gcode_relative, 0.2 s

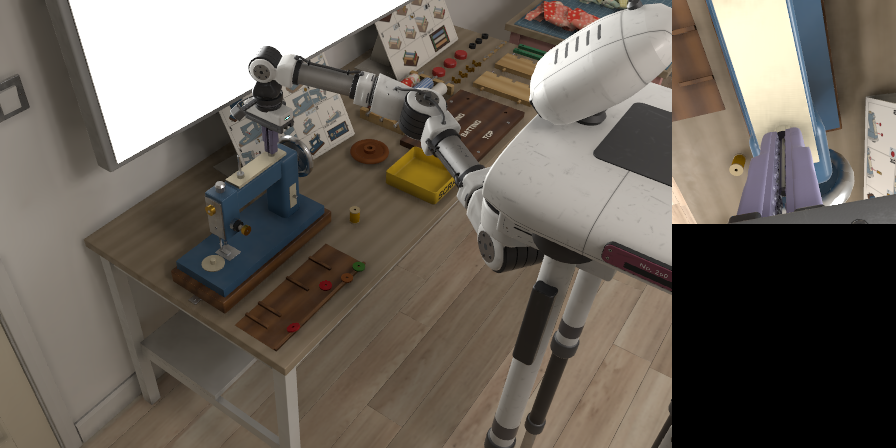R 887 -47 280, 1 0 -100, 100 1 1, 5. Base. Camera -81 960 1266, 45 -59 -66, -79 -61 0

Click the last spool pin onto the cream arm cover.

G91 G1 X0.0 Y0.0 Z6.0 A0.0 B0.0 C0.0 S0.0
